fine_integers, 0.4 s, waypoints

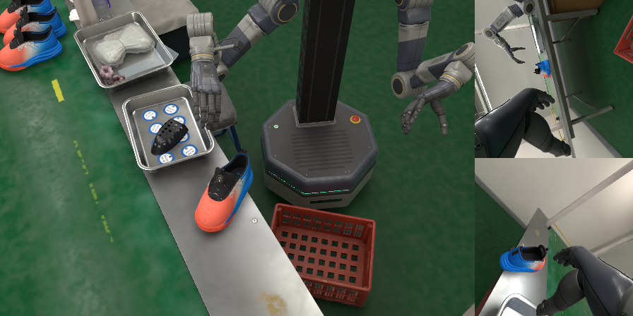R 468 -453 943, 37 -21 -91, 92 23 32, 92, tips 15 -7 124, 21 100 125, 4 100 125, -12 101 122, -28 101 104. L 517 142 859, 85 -15 -50, 18 98 0, 87, tips 15 4 125, 21 -98 126, 4 -98 125, -12 -98 122, -27 -96 106. Camera 1332 -404 1862, -61 2 -79, 8 100 -4
46779,-45281,94253,17151,20984,1002,9159,1526,-669,12423,2138,10008,12517,397,9970,12530,-1227,10083,12196,-2800,10074,10424,51706,14195,85860,1859,20864,-1091,8670,1524,392,12477,2082,-9756,12587,354,-9798,12548,-1246,-9763,12154,-2748,-9628,10643

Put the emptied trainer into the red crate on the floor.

55084,-40598,92684,12407,24540,-566,9139,1518,-662,12385,2144,10014,12515,394,9990,12479,-1231,10063,12200,-2793,10080,10471,51712,14175,85867,1859,20866,-1094,8704,1526,458,12440,2068,-9808,12543,358,-9846,12540,-1242,-9782,12151,-2762,-9762,10602
